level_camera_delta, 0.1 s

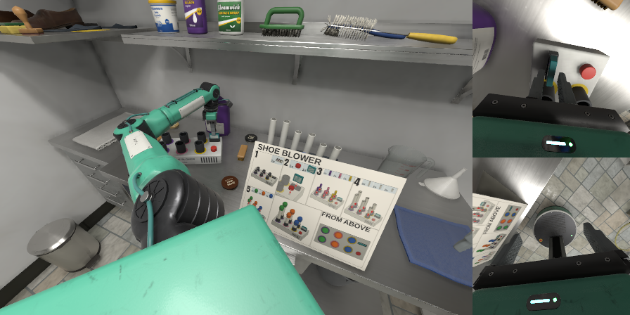R 421 302 66, 0 100 0, 42 0 -91, 110. L -121 468 764, 0 100 0, 3 0 -100, 24. Base. Head 65 40. Camera 590, 0 65 76, 100 0 0

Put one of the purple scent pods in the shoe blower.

R500500500500500500500 L501462500500500500520 B500500500
